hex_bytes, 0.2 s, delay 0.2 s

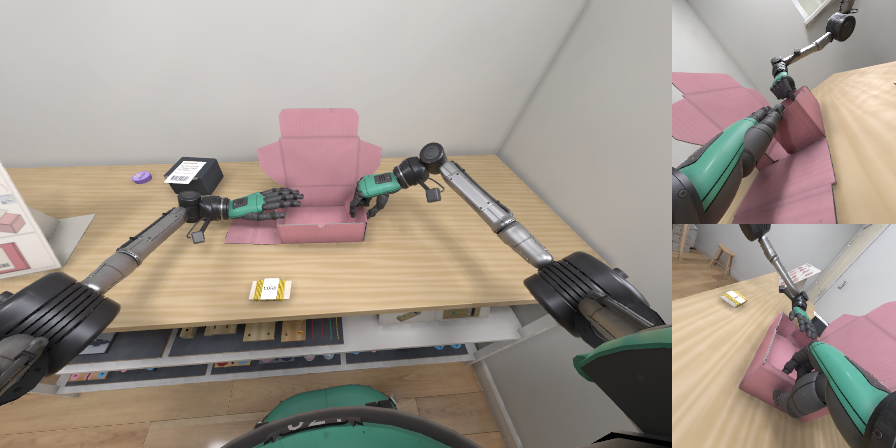R 73 434 427, -25 97 -1, -97 -25 -1, 9, tips 14 31 123, 15 66 125, 7 45 63, -10 43 56, -22 42 51. L -158 481 437, 60 79 12, -77 62 -17, 30, tips 55 -104 75, 27 -144 97, 4 -154 102, -18 -145 97, -40 -122 85. Base. Head -8 43. Camera 488, 1 74 67, 100 -1 0

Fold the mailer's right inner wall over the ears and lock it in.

8008008007F27F4809FFF8008008008008008008008008008008008008008008007FC8027FE800800800A868138037F5800800800800800800800800800800800800800800800800800
